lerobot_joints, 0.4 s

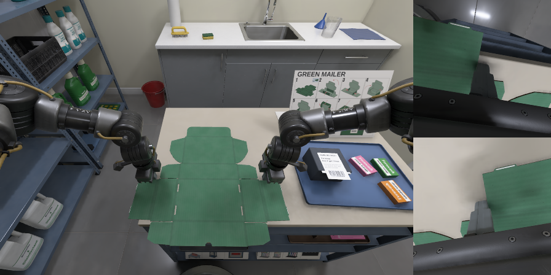R joints 90 30 -122 109 -58 -16 76, 483 -232 893, 11 0 -99, -99 1 -11, 0. L joints 89 27 -120 108 -59 -16 78, 487 208 893, 13 0 -99, 99 -1 13, 0. Torso joints 827. Base. Head 0 48. Camera 130 -1 1521, 67 0 -74, 0 -100 0
{"right_j1.pos": 90.4, "right_j2.pos": 30.2, "right_j3.pos": -121.9, "right_j4.pos": 108.7, "right_j5.pos": -58.0, "right_j6.pos": -15.9, "right_j7.pos": 76.3, "right_grip.pos": 0, "left_j1.pos": 89.5, "left_j2.pos": 27.1, "left_j3.pos": -120.3, "left_j4.pos": 107.7, "left_j5.pos": -59.2, "left_j6.pos": -16.5, "left_j7.pos": 77.6, "left_grip.pos": 0, "t1.pos": 826.8, "forward.pos": 0.0, "left.pos": 0.0, "turn_left.pos": 0.0, "pan.pos": -0.1, "tilt.pos": 48.1}

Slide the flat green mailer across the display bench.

{"right_j1.pos": 89.7, "right_j2.pos": 31.2, "right_j3.pos": -122.1, "right_j4.pos": 115.2, "right_j5.pos": -59.5, "right_j6.pos": -19.2, "right_j7.pos": 80.9, "right_grip.pos": 0, "left_j1.pos": 88.6, "left_j2.pos": 27.9, "left_j3.pos": -120.5, "left_j4.pos": 114.2, "left_j5.pos": -60.8, "left_j6.pos": -19.7, "left_j7.pos": 82.7, "left_grip.pos": 0, "t1.pos": 826.3, "forward.pos": 0.0, "left.pos": 0.0, "turn_left.pos": 0.0, "pan.pos": 0.0, "tilt.pos": 48.0}
